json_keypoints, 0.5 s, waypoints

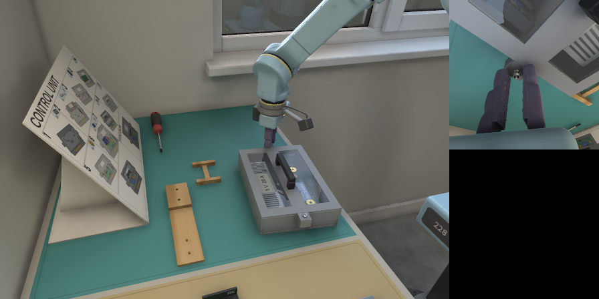R 461 -342 68, 0 1 -100, 69 73 0, 16. Base. Camera 738 264 495, -21 -80 -57, -97 25 1
{"arm": {"points": [461.0, -343.3, 188.1, 448.2, -355.4, 68.1, 472.8, -329.3, 68.2]}, "base": [0.0, 0.0, 0.000]}

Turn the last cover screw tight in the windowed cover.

{"arm": {"points": [453.2, -340.9, 188.4, 460.4, -357.3, 68.4, 446.3, -324.3, 68.4]}, "base": [0.0, -0.3, 0.000]}
